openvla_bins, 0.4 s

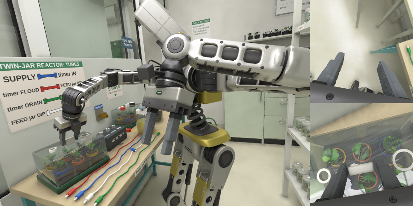R -362 155 702, -29 85 44, 54 -23 81, 49. L 2 87 357, -24 97 -6, -61 -10 78, 59. Base. Camera 408, -10 -97 -21

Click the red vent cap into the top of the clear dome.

126 108 128 128 128 128 114 128 128 128 128 128 128 138 128 128 128
